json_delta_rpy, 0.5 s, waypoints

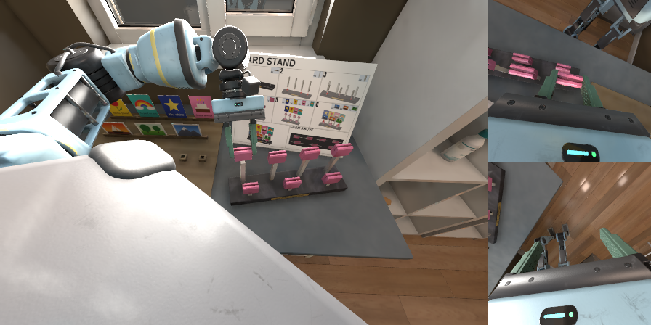R 375 -270 287, 1 1 -100, -1 -100 -1, 110. L 392 206 175, -40 -44 -80, -73 68 -1, 44. Base. Head 38 54. Camera 191 45 480, 46 36 -81, 61 -79 0

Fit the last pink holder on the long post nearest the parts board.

{"right": {"position": {"x": -0.1, "y": -0.2, "z": 0.0}}, "left": {"position": {"x": 0.0, "y": 0.1, "z": -22.0}, "rotation": {"roll": -0.1, "pitch": 0.2, "yaw": 0.3}, "grip": 0.31}, "base": {"forward": -0.1, "left": -0.1, "turn_left": 0.0}}
